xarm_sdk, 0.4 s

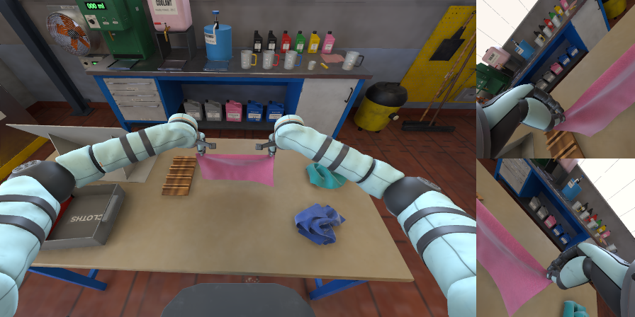R 559 -123 1025, 0 0 -100, 100 -2 0, 0, tips 15 37 102, 18 46 105, 5 43 103. L 564 135 1026, 0 0 -100, -100 1 0, 0, tips 14 -35 103, 18 -47 105, 3 -45 104. Base. Head 0 45. Camera 89 0 1498, 69 0 -73, 0 -100 0
right.set_servo_cartesian([559.4, -123.3, 1025.1, -179.9, 0.1, 89.1])
right.set_gripper_position(0)
right.move_thumb(14.5, 37.4, 102.4)
right.move_index(18.1, 46.1, 104.9)
right.move_middle(5.4, 42.9, 102.9)
left.set_servo_cartesian([564.4, 134.6, 1026.0, -179.9, -0.1, -90.8])
left.set_gripper_position(0)
left.move_thumb(13.6, -35.5, 103.2)
left.move_index(17.9, -47.4, 105.3)
left.move_middle(3.0, -45.0, 103.7)
base.move(0.0, 0.0, 0.0)
head.move(0.1, 45.0)

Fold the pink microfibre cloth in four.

right.set_servo_cartesian([542.1, -123.2, 994.5, -179.9, 0.2, 89.2])
right.move_thumb(18.1, 67.1, 83.4)
right.move_index(16.1, 23.5, 92.5)
right.move_middle(4.4, 35.4, 98.8)
left.set_servo_cartesian([546.7, 134.6, 994.6, -179.9, -0.3, -90.8])
left.move_thumb(17.7, -67.0, 83.6)
left.move_index(15.8, -22.7, 92.0)
left.move_middle(4.0, -36.8, 99.4)
base.move(-0.1, -0.1, 0.0)
